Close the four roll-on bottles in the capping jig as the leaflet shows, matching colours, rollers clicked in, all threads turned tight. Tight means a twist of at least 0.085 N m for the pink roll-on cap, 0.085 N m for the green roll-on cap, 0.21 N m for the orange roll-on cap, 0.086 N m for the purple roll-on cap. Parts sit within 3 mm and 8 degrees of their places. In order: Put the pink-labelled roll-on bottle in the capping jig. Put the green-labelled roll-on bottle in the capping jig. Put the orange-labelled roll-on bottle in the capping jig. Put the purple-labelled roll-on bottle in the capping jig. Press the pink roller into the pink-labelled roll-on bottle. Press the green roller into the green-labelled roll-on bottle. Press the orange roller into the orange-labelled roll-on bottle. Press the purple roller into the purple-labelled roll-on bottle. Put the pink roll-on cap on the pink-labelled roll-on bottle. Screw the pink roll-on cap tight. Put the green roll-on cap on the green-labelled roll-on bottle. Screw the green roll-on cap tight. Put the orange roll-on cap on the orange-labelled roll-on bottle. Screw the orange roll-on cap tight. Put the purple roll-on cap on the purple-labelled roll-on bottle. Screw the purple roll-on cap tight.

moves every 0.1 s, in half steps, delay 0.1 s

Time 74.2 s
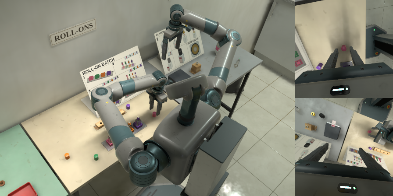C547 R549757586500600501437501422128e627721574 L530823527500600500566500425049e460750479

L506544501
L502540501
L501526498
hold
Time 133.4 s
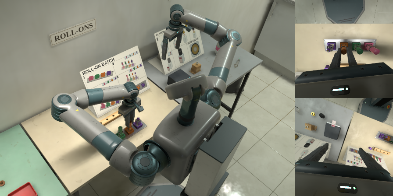C547 R549757586500600501437501422128e627721574 L493815495500600501428501431023e425731447

L499500497499626502500
L499500497499582502500
hold
hold
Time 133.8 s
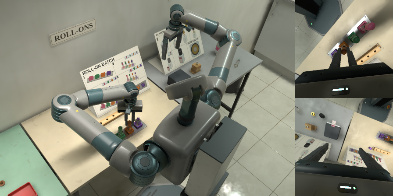C547 R549757586500600501437501422128e627721574 L493815495500600501400500497023e424733447

hold
hold
L499500497500500500510
hold
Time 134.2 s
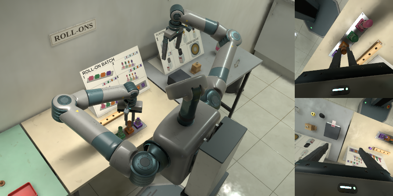C547 R549757586500600501437501422128e627721574 L493815495500600501400500502023e424733448

hold
hold
L502498497500494500500
L502498497500458500500e502492501
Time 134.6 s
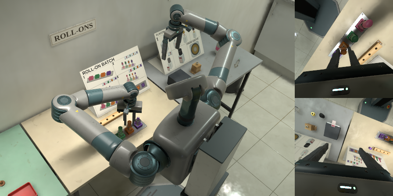C547 R549757586500600501437501422128e627721574 L493816495500600500400500502033e424733447

L499498497500412500500
L499498497500376500500
L499496497500358500500
L501498498500354500500
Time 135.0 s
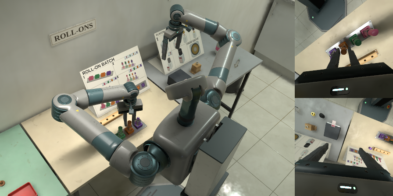C547 R549757586500600501437501422128e627721574 L493816495500600500407500464033e425732448

L501498498500352500500e503496504
L501498498500352500500
L500498496501352498500
L500498496501352498500e499494497
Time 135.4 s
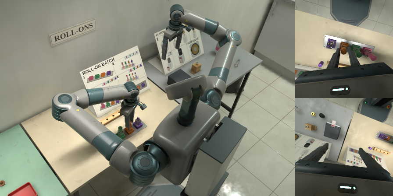C547 R549757586500600501437501422128e627721574 L493815495500600500465500406033e425731448

L500500496501352498500
L501498498500352500500
L501498498500352500500
L501498498500352500500e502490501
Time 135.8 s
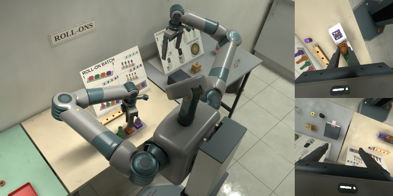C547 R549757586500600501437501422128e627721574 L493816495500600500548500412033e425730448

L499498497500352500500
L499498497500352500500
L499498497500352500500
L501498498500352500500
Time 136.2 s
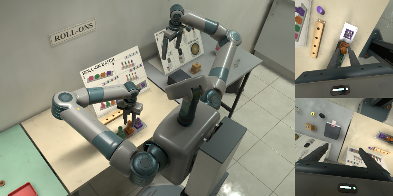C547 R549757586500600501437501422128e627721574 L493815495500600500598500478033e425729448

L501498498500352500500
L501498498500352500500e502488501
L501500498502354501500
L501500498502358501500
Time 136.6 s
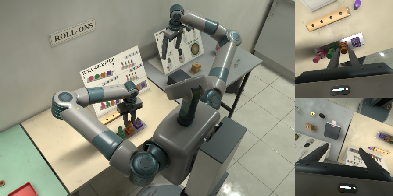C547 R549757586500600501437501422128e627721574 L493815495500600500581500559033e426728448

L500500496500396500500
L500498496500440500467
hold
hold
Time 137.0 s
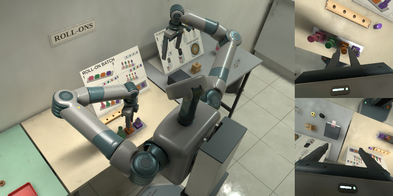C547 R549757586500600501437501422128e627721574 L493816495500600500529500596025e426727448

hold
L501498498500506500500
L501498498500544500500
L501498498500590500500
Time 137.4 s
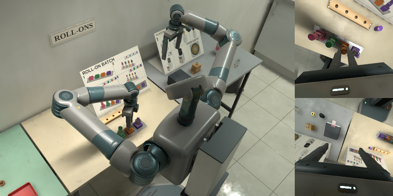C547 R549757586500600501437501422128e627721574 L493816495500600500526500596023e426727448

L499498497500626500500
L499498497500640500500e497506498
L500498496500646500500
L502500497500648500500
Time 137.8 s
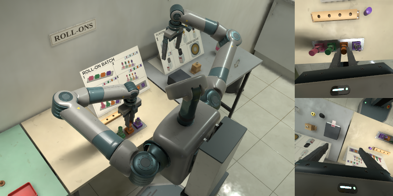C547 R549757586500600501437500422128e627721574 L493816495500600500576500565023e426728448

L502500497500648500500
L502500497500648500500e501508503
L500500496500648500500
L500498496498648499500
